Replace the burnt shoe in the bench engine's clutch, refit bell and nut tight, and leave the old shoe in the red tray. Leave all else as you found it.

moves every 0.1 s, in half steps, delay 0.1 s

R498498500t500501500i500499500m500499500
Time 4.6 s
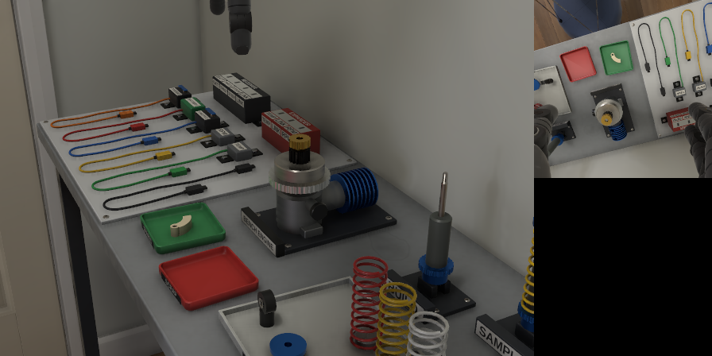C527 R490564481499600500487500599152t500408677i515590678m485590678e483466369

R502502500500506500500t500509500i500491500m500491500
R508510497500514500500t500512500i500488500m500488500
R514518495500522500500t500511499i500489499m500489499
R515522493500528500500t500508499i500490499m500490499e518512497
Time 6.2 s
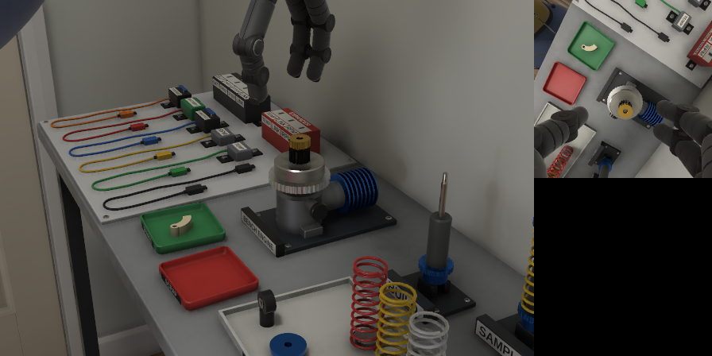C527 R506582476500600500560500580080t500446677i515548678m485548678e498478366

R518522495500528500500t500501500i500504500m500504500
R516518495500524500500
R508512497500516500500i500505500m500505500
hold
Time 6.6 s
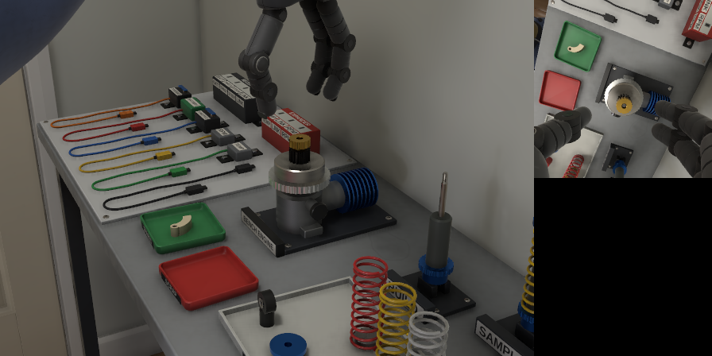C527 R510587475500600500574500567076t500450677i515548678m485548678e503483366

R498498500
hold
hold
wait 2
R496496502
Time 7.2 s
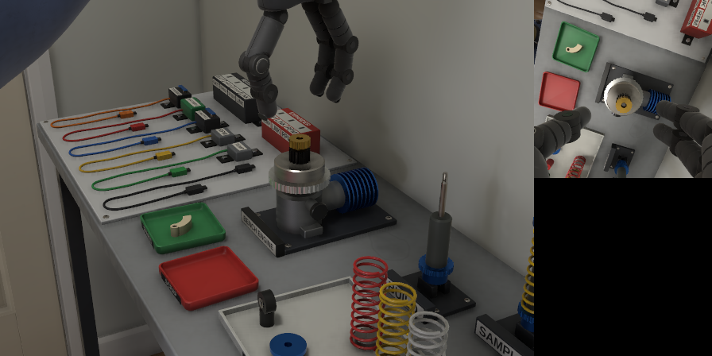C527 R510587475500600500575500566078t500449677i515550678m485550678e503483365

hold
hold
R498500500t500501500i500499500m500499500
R498510500t500509500i500491500m500491500
R498522500t500512500i500488500m500488500
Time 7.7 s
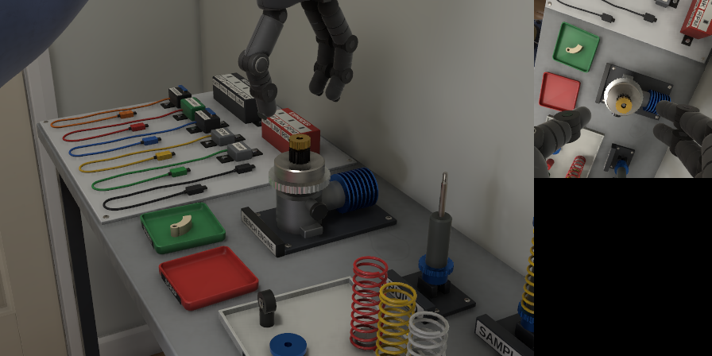C527 R510587475500600500575500566078t500449677i515549678m485549678e503483366

R498532500t500512500i500488500m500488500
R498534500t500512500i500488500m500488500e514516501
R498528500t500512500i500488500m500488500
R498524500t500504499i500498500m500498500
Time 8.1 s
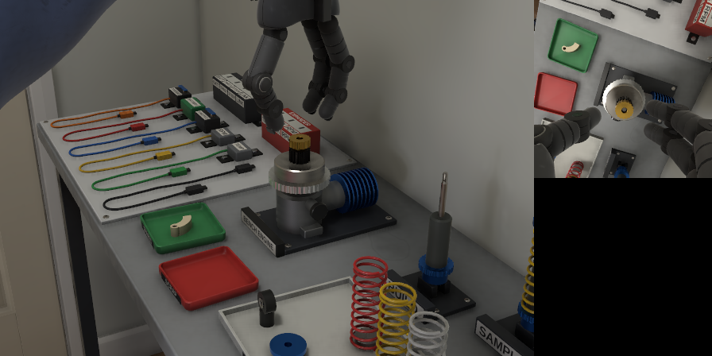C527 R510593475500600500575500566050t500464677i515536678m485536678e506486366

R498520500t500515495i500488497m500488497
R498518500t500501500i500499500m500499500
R498514500t500513496i500489497m500489497
R498512500t500497502i500500501m500500501
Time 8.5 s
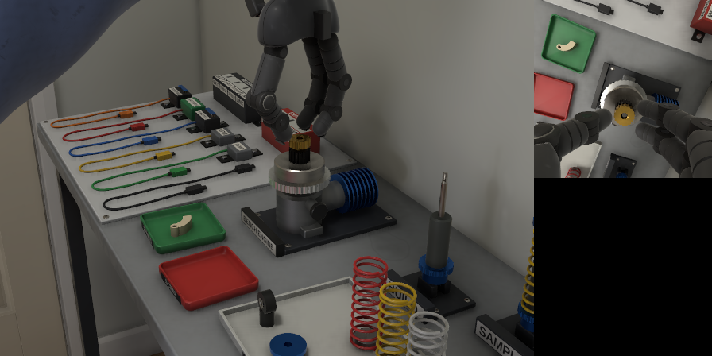C527 R510598475500600500575500566027t500476674i515526677m485526677e508489367

R498512502t500507498i500494499m500494499
R498512502t500494503i500503502m500503502
Rt500495502
Rt500494502
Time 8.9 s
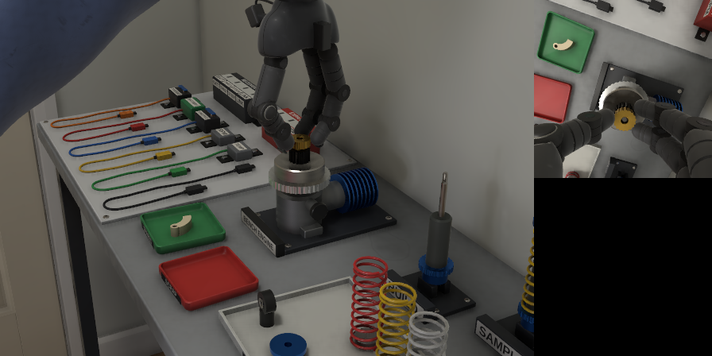C527 R510601475500600500575500566022t500478675i515522677m485522677e509490367

hold
Rt500499500
Rt500504500i500496500m500496500
Rt500505500i500495500m500495500
Rt500505500i500495500m500495500
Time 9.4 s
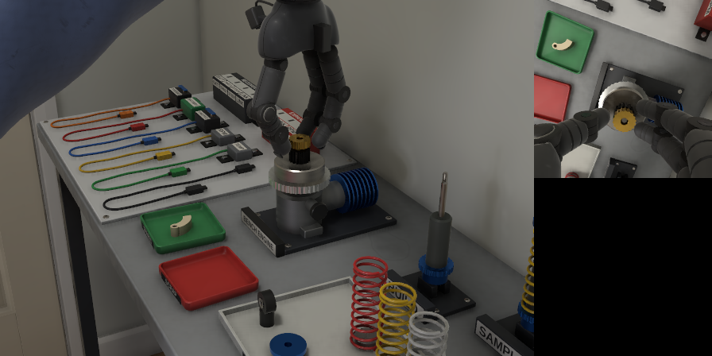C527 R510601475500600500575500566029t500473677i515525678m485525678e509491367

R498498500500498498500t500505500i500495500m500495500
Rt500505500i500495500m500495500
Rt500499500i500495500m500495500
R498500502500498500500t500499500i500495500m500500499
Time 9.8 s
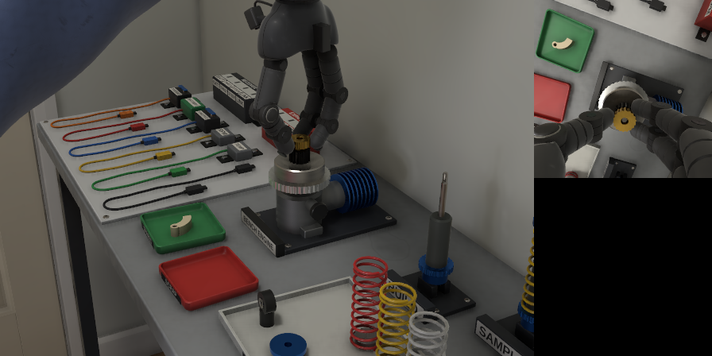C527 R510601475500600500574500567018t500478677i515518678m485520678e509490367

Ri500495500m500500499
Rt500508497i500496498m500494498
R496498500500498500500t500522491i500487494m500483494
Rt500528487i500482491m500478491
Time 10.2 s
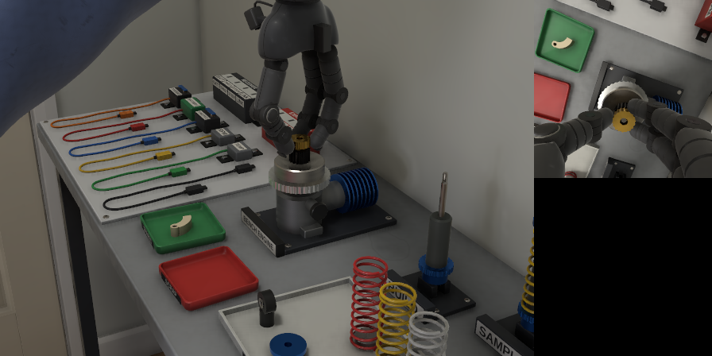C527 R510601475500600500574500568016t500478677i515515678m485519678e509490367

hold
R498496500500494500500t500527487i500481492m500477491
R498496500500468500500t500530485i500479490m500474489e492490499
R500496500500440500500m500475489
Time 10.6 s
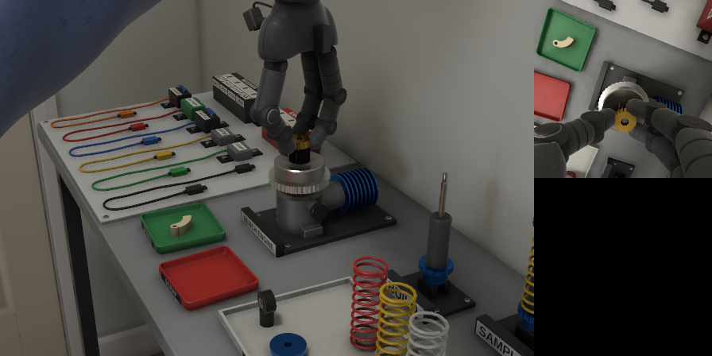C527 R510601475500600500572500570012t500481676i515513677m485517678e509490367

R500496502500416500500t500527487i500481491m500478491e476472504
R498496502500404500500t500532483i500476489m500475489
R498496502500396498500t500535480i500474487m500473487
R500496504500396498500e465466509
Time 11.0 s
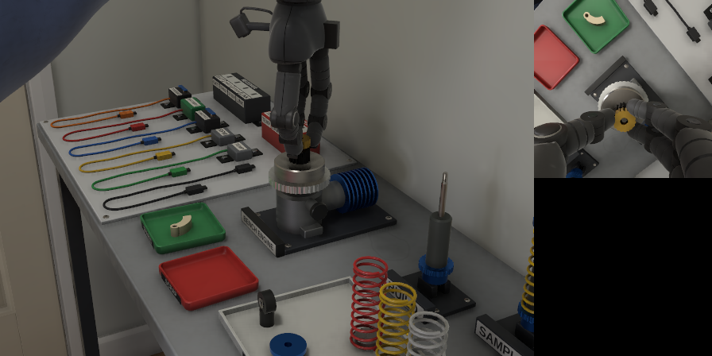C527 R510601474500600500524500597012t500481676i515513677m485516678e505485367

R500496504498396498500
R498496506498396498500
R498496506500396500500e463468513
R498496506500396500500
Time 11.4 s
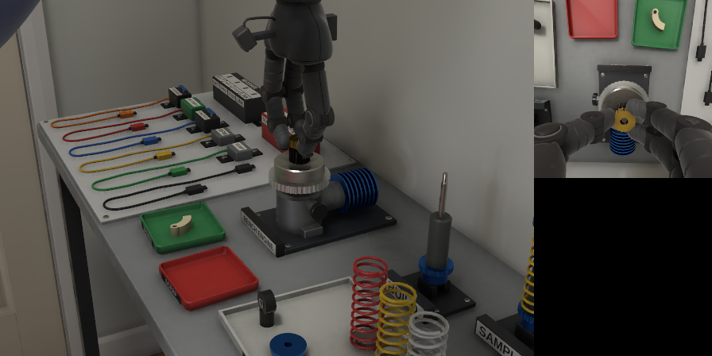C527 R510601474501600500450501587011t500480676i515513677m485516677e497478368

R498496506500392498500
R499496508500392498500e455470519
R497496508498390500500e450468522
R497496508500392500500e452472524
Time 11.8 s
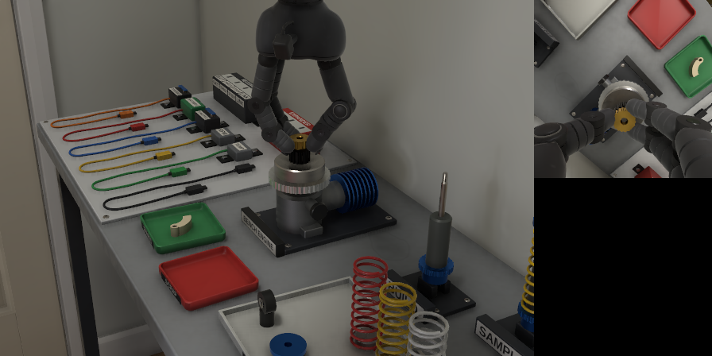C527 R511601474500600500404500527011t500481676i515513677m485516677e488470371

R495496508500392498500
R495496508500392498500
R493496509500394498500
R493496509500406500500e483492511
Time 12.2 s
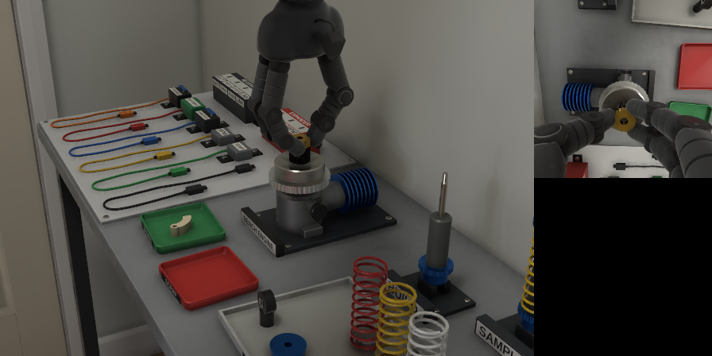C527 R511601474500600500414500450011t500481676i515513677m485516677e478464375

R493496509500422500500e504502502
R492496507500454500500e510506497
hold
hold
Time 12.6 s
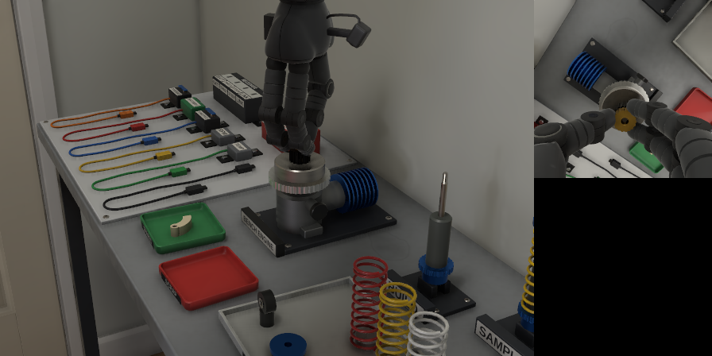C527 R511601475500600500451500413011t500481676i515514677m485516677e476463376

hold
R498498502500500500500
hold
R496498502
hold
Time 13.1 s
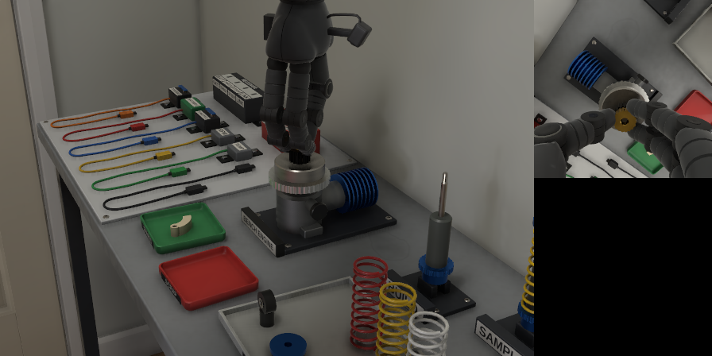C527 R511601475500600499454499411011t500481676i515513677m485516677e476464376

R498498500500500500500
hold
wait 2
R494498504t500525488i500481491m500480492
R492496507502502498500t500508497i500494498m500494498
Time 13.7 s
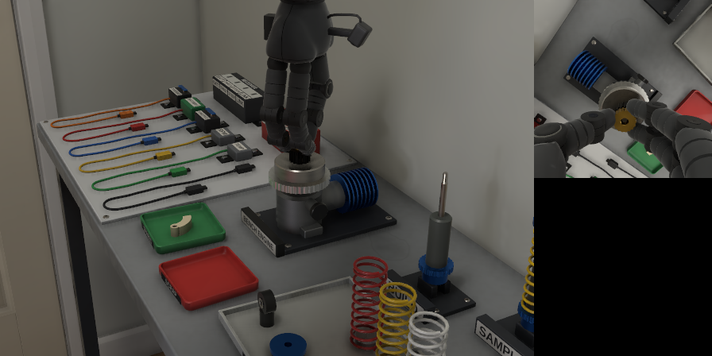C527 R511601475500600499454499411011t500481676i515513677m485516677e476464376

Rt500499500i500501500m500501500
Rt500498500i500501500m500502500
R492498505502502500500t500497500i500502500m500502500
R494498504502508500500t500496500i500504500m500504500
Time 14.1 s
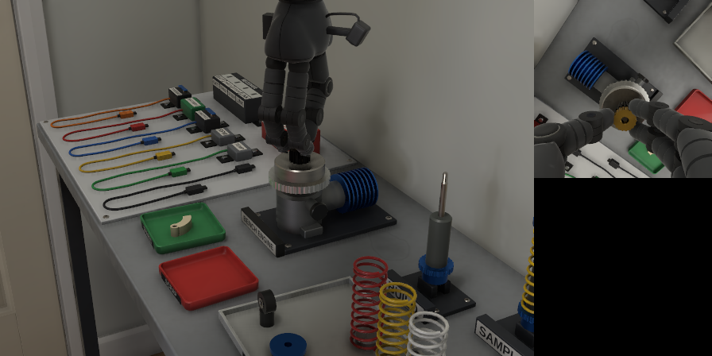C527 R511601475500600500453500412017t500478676i515517678m485519678e476463376

R496498502500532500500t500493500i500509499m500507500
R498498500500562500500t500496500i500509499
R500498500500588500500i500508499e543524485
R502498498502602502500i500502500
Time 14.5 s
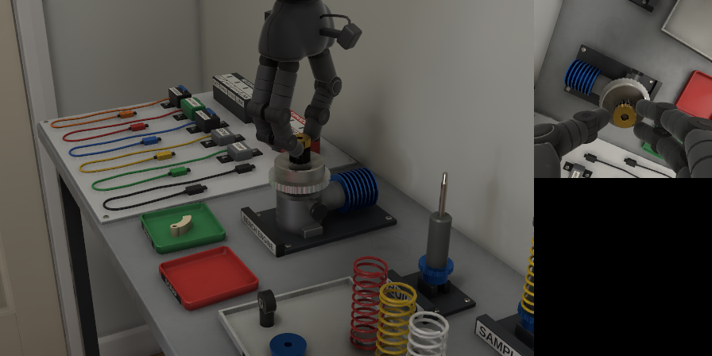C527 R510601475501600500427500431030t500473676i515526677m485525678e479465374

R500498498502606500500i500499501e549532482
R500498496500606500500
R498496496500608500500e543532489
R498498498500608502500
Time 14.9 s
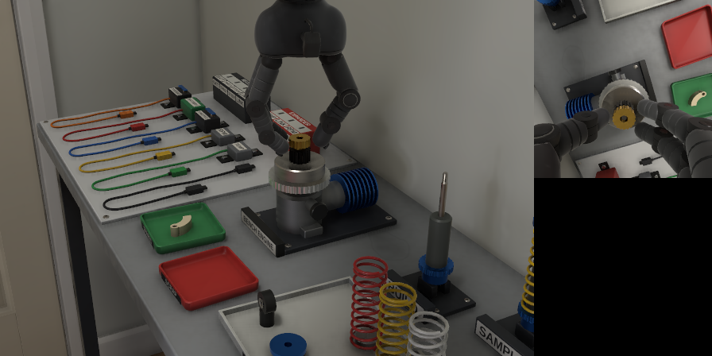C527 R511601475500600501400500503031t500473676i515526678m485526678e489471370

R498498500500604502500e540534493
R498500498500604500500
R498498498500602500500
R496498500500602500500e536536495
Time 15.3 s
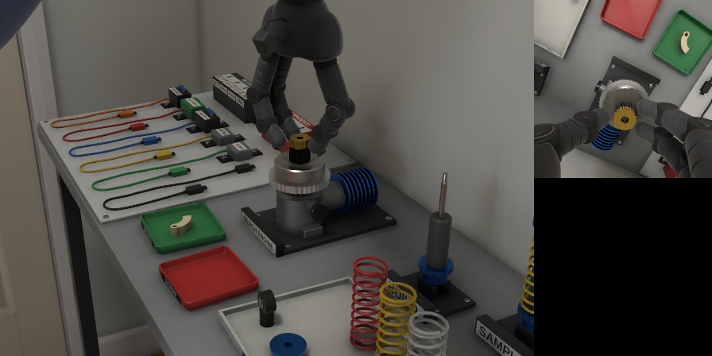C527 R511601474501600500431500572031t500473676i515526678m485526678e498478367

R496498500500602500500
R496498500500602502500e530534498
R496498500500602502500
R496498500500602500500e528534500
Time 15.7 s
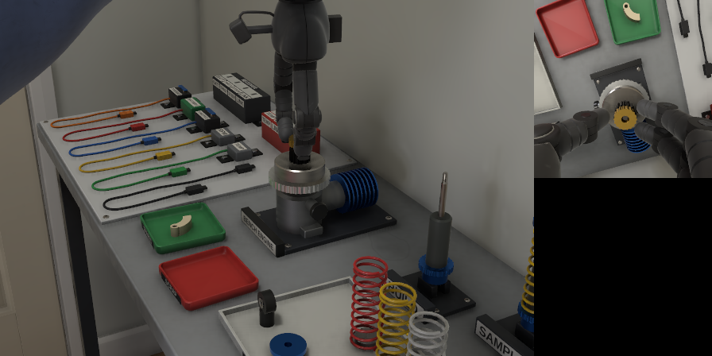C527 R511601474500600500499500600031t500473676i515526678m485526678e505486366

R496498502500602500500
R496498502500592500500e508510501
R498498502500578500500e494492502
R496496500500550500500
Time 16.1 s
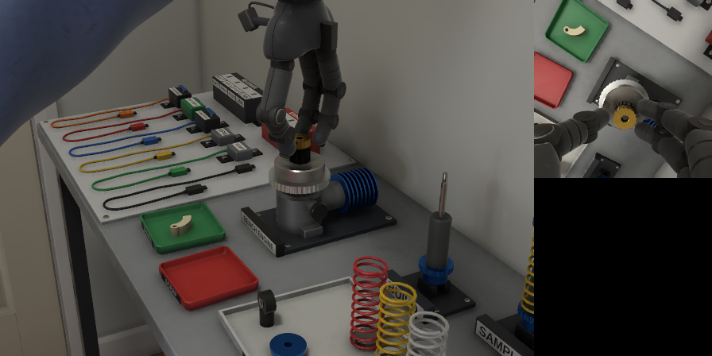C527 R510601474500600500565500576031t500473676i515526678m485526678e510491366

hold
hold
hold
R498498502t500502501i500496500m500497500
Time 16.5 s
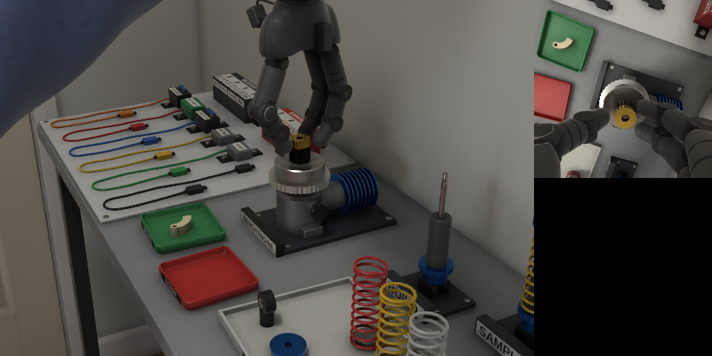C527 R510600474500600500575500566031t500473676i515526678m485526678e509490366

Rt500504501i500495500m500495500
R498498502500498500500t500504500i500495500
Rt500506500i500495500m500495500
R498500502500498498500t500506500i500495500m500495500
Rt500502500i500495500m500495500
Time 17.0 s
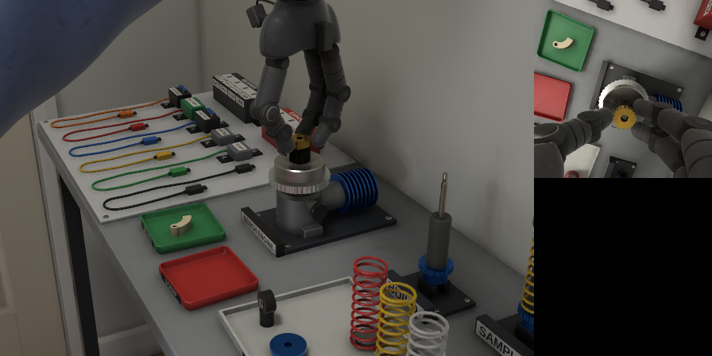C527 R510600474500600500575500567021t500477677i515521678m485521678e509490366

R498498500500498500500t500500499i500500499m500495500
R498498500500494500500t500505498i500497498m500498499
R498500500500474500500t500510497i500494498m500496498
R498498500500448500500t500514496i500490497m500493497e486484501
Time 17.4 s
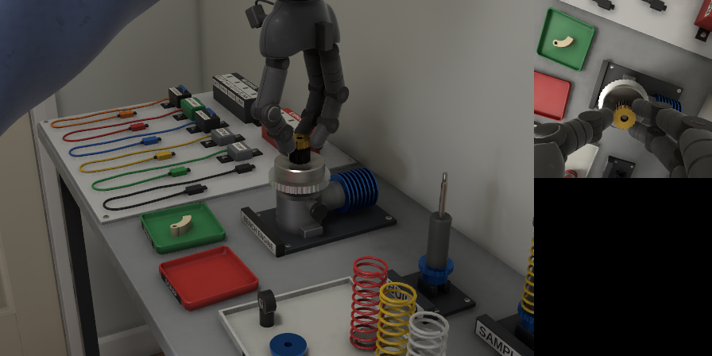C527 R510601474500600500573500568018t500478677i515520678m485518678e509490366

R500496500500424500500t500512496
R500498502500408498500t500512495i500491497m500492497e472470506
R500498502500400498500
R500496502498398498500e469466508
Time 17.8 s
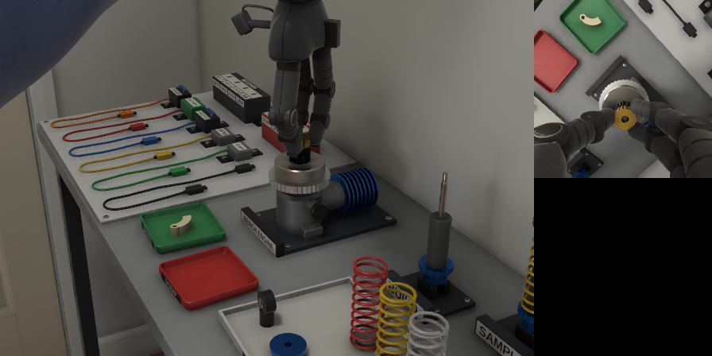C527 R510601474500600500530500595015t500480677i515518678m485517678e505485366

R500498502498396500500
R498496504500396500500e463468511
R498496502500394500500
R498498502500394498500
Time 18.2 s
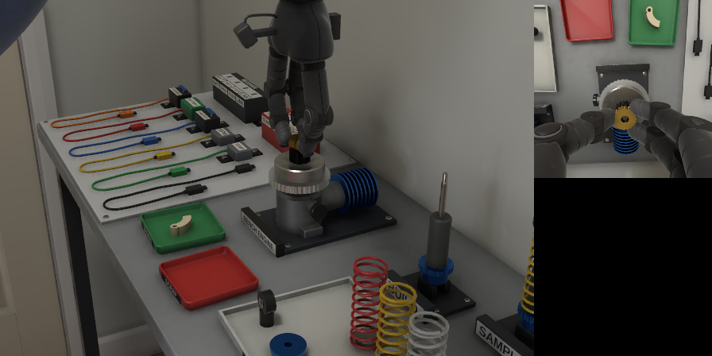C527 R511601474500600500456500590015t500480676i515518678m485517677e498478368

R498496502500394498500e459468515
R498496504500394498500
R498498504500392498500e455470519
R498498502498394500500
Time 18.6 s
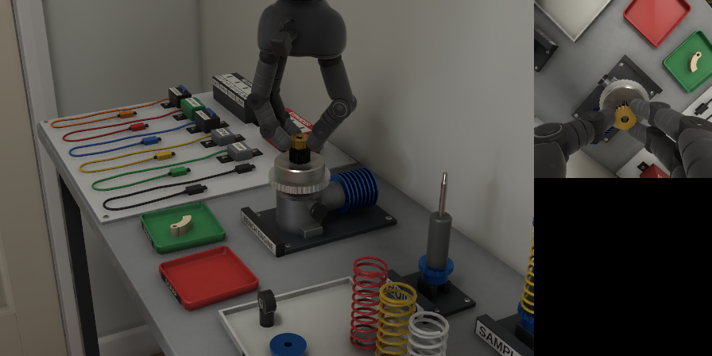C527 R511601474500600500405500532014t500480676i515517678m485517677e488471370

R496496502498394500500
R496496502500390498500e453472520
R496498502500388498500
R496496502500388498500e450476524
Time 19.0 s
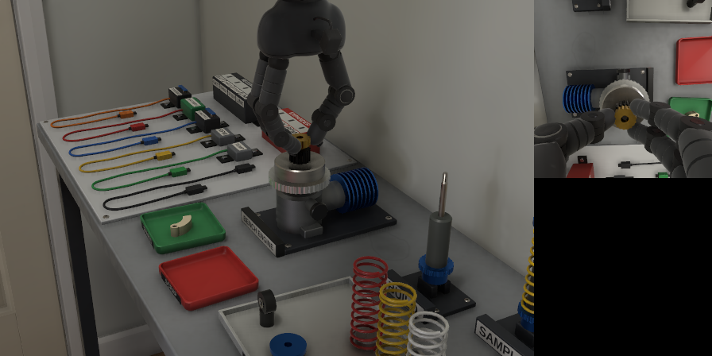C527 R511601475500600500411500455014t500480676i515517678m485517677e478465374

R496498502500392500500
R496498500500402500500e456484523
R496498500500410500500e475492514
R496496500500414498500e490498507
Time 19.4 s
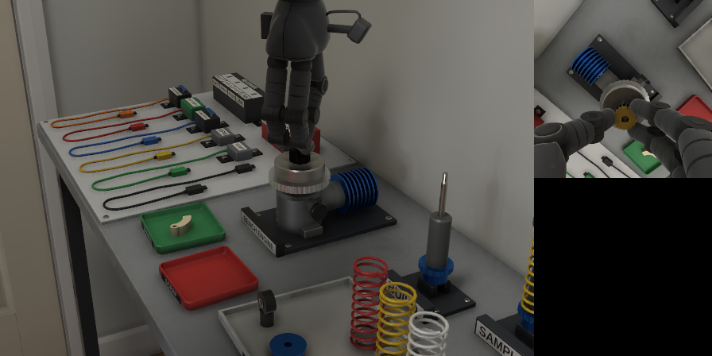C527 R511600475500600500469500405014t500480676i515517678m485517677e467460379

R498498500500416500500e508502497
R498498500500414500500e506502500
R498496500500416500500e508504497
R498496500500414498500
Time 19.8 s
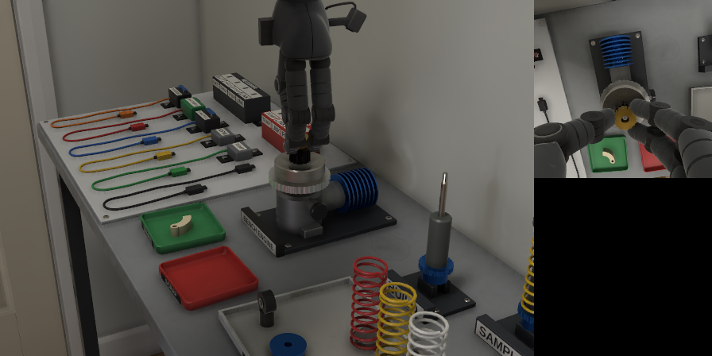C527 R510600475500600500532500405014t500480676i515517678m485517677e466459380

R498498500500414498500e500500502
R498496500500416498500e506502500
R498498500500416500500e508504497
R498498500498414500500e506504500
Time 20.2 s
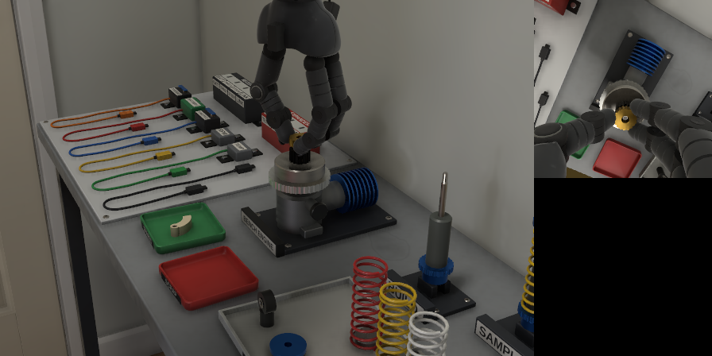C527 R510600475501600500582500442014t500481676i515517678m485517677e465459380

R500496500498414500500e504502502
R500496500500416500500e496500504
R500496500500426498500e512504495
R500496500500442498500e529512488
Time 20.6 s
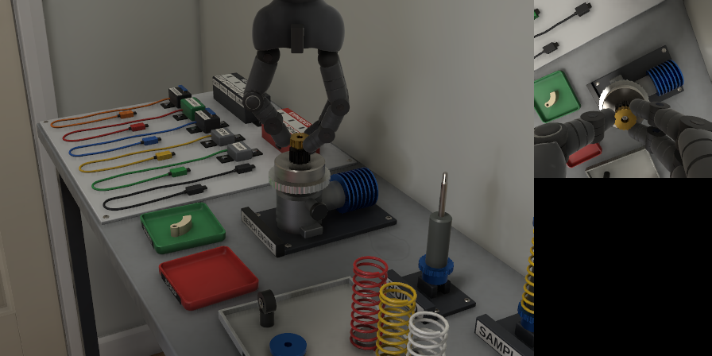C527 R510600474500600500600500502014t500480676i515517678m485517677e465459380

R500498502500468500500
hold
R498496502
hold
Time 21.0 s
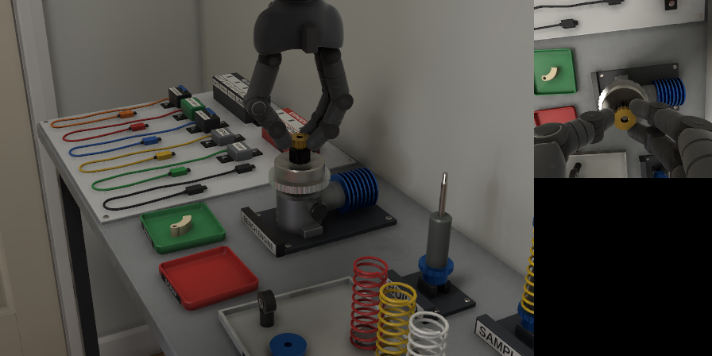C527 R510600474500600500596500529014t500480676i515517678m485516677e468460378

R498498502500500500500
hold
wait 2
Rt500509497i500495498m500495498
R498496502500504500500t500503499i500498499m500498499
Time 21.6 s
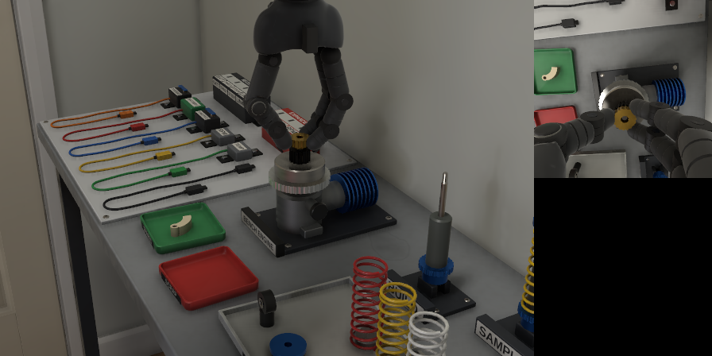C527 R510600474500600500596500529014t500480676i515517678m485516677e468460378

Rt500499500i500501500m500501500
R498498502500508498500t500498500i500502500m500502500
R498498502500528498500t500497500i500503500m500503500
R496498502500552500500t500496500i500505500m500504500
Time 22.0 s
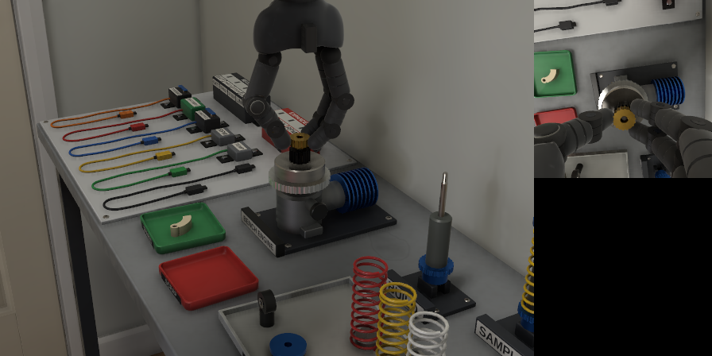C527 R510600474501600500597499524019t500477677i515519678m485519678e468460378

R498498502500580502500t500495500i500506500m500507500
R498498500502600500500t500497500m500506500
R498498500502608500500i500503500m500504500
R498498502500608500500m500501500
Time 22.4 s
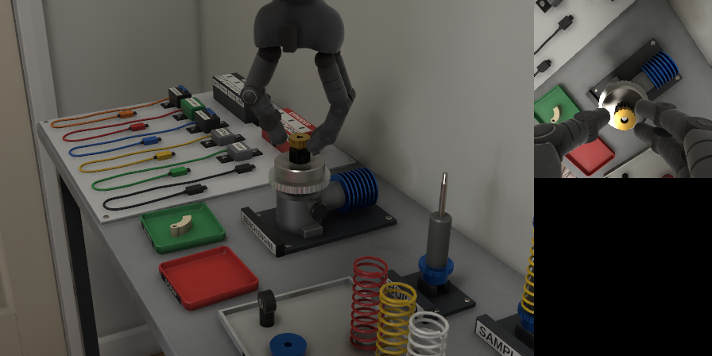C527 R510600475501600501593500463030t500473677i515524678m485525678e476463374

R500498502500606502500e545530490
R498498502500606500500
R498498500500606500500
R498498500500606500500
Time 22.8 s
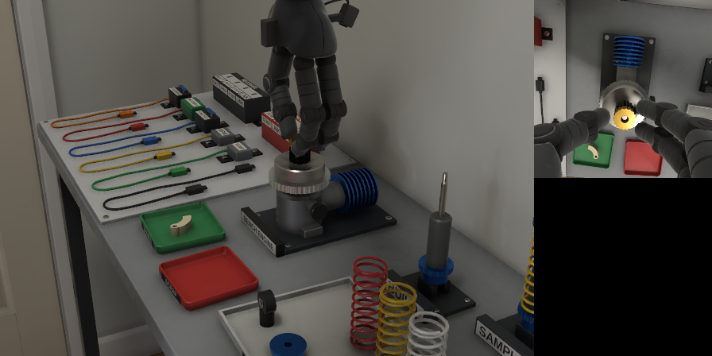C527 R510600475500600500539500408030t500473677i515525678m485526678e486469371

R500498500500606500500
R500498502500606500500e542536495
R500500502500606500500
R498500500500606500500
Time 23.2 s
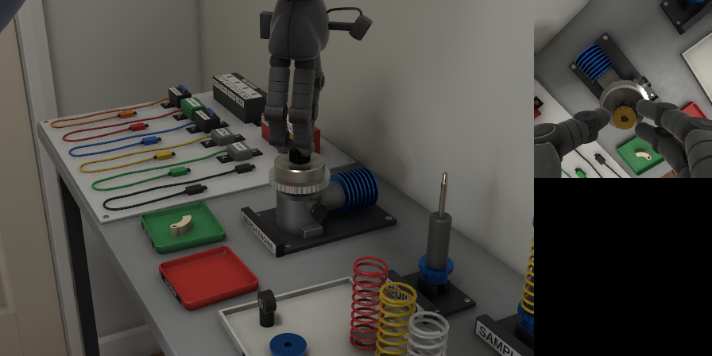C527 R511600475500600500471500404030t500473677i515525678m485526678e496477369

R498498500500604500500e536534493
R498498500500602500500
R498498500500602500500
R498500498500600500500e530534496
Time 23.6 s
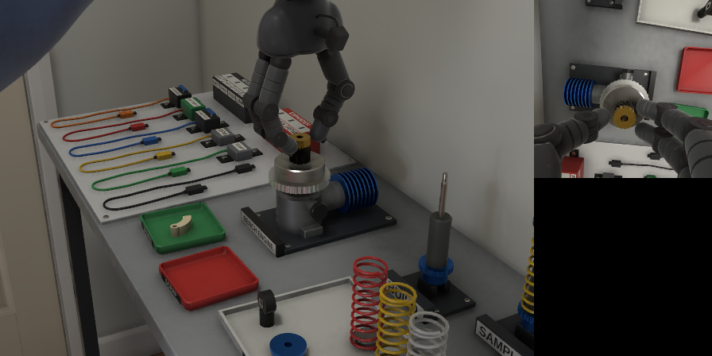C527 R511600475500600500408501460030t500473677i515525678m485526678e504484367

R500498498500602500500
R498498500500602500500
R498498500500602500500e526534498
R498500498500600502500
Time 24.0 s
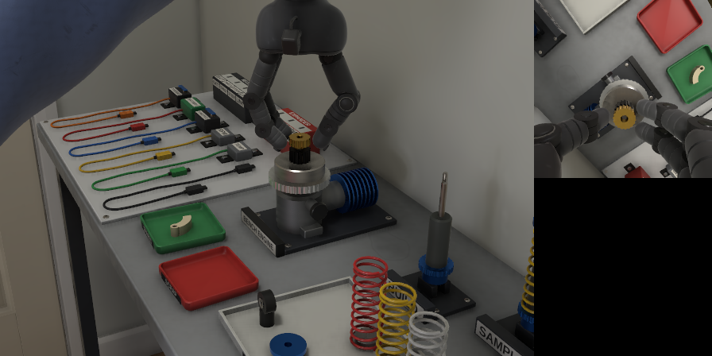C527 R511600475501600500406501534030t500473677i515525678m485526678e510491366

R496498498500602502500e524532498
R496500500500600500500
R496498502500598500500
R496500500500596500500e518528501
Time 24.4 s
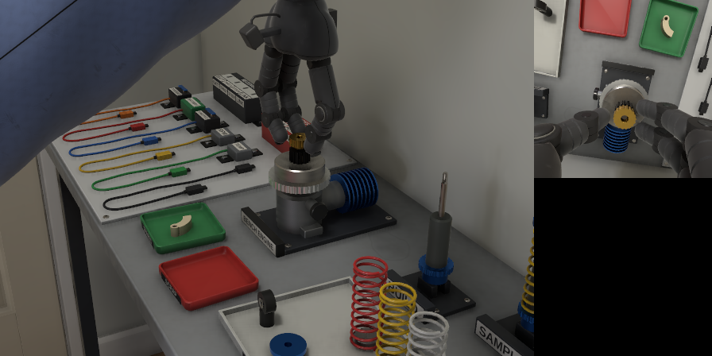C527 R511600474500600500454500589030t500473677i515525678m485526678e515498366

R498498500500592500500e500500500
R496498500500590500500e494490500
R494496500500592500500
R496498500502596500500e514524501
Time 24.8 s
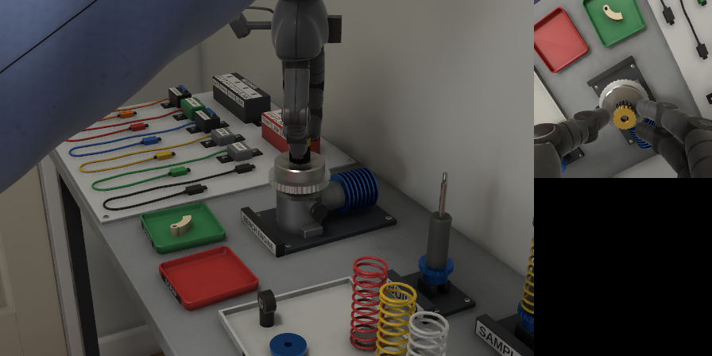C527 R510600474500600500520500598030t500473677i515525678m485526678e516499366

R498500502502588500500e502504500
R498498502500572500500e476466500
R494496502500548500500e472458500
R496498500500522500500
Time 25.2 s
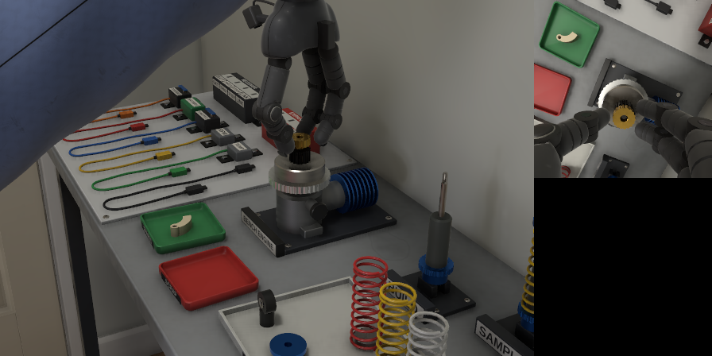C527 R510600474501600500572500570030t500473677i515525678m485526678e515498366

hold
hold
Rt500501500
Rt500505500i500496500m500496500e494490498
